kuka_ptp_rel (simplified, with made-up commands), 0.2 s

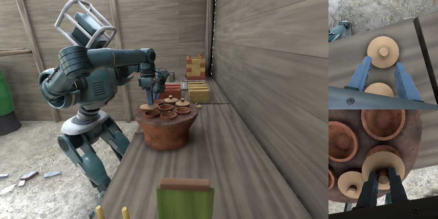R joints 116 18 -98 100 -65 86 60, 396 -14 248, 0 0 -100, 33 -94 0, 19. L joints 100 109 -110 132 86 -105 15, 175 435 88, -36 6 -93, 17 98 0, 40. Torso joints 302. Base. Camera 800 -687 527, -41 83 -38, 90 43 -5

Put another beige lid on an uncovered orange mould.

R: PTP_REL {A1 -1.25, A2 0.03, A3 -0.89, A4 0.74, A5 -1.41, A6 -1.32, A7 0.39}
R: GRIP(0.3)
L: PTP_REL {A1 -2.28, A2 0.99, A3 -2.51, A4 -0.16, A5 -3.11, A6 3.79, A7 -1.00}
